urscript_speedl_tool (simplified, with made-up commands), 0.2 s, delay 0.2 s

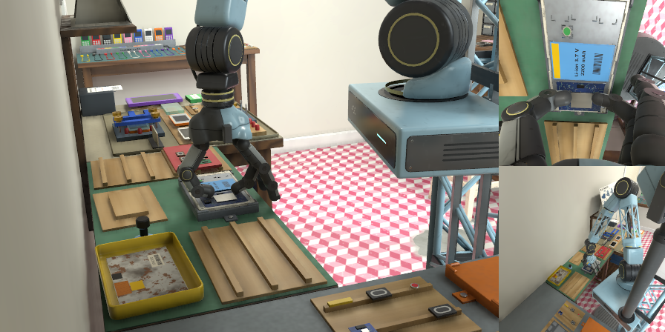R -67 412 1023, 0 100 0, 96 0 30, 33, tips 0 -29 159, 30 95 177, 0 27 160, -30 95 176. Base. Camera 442, -1 33 94, 100 4 0

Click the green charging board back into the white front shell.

speedl(in_tool([0.109, 0.009, -0.082, 0.00, 0.00, 0.00]), a=5)
rq_move(193)
set_thumb([0.000, 0.005, -0.005])
set_index([0.000, 0.052, -0.036])
set_middle([0.000, 0.000, 0.000])
set_ring([0.000, 0.047, -0.030])
set_base([0.000, 0.000, 0.00])
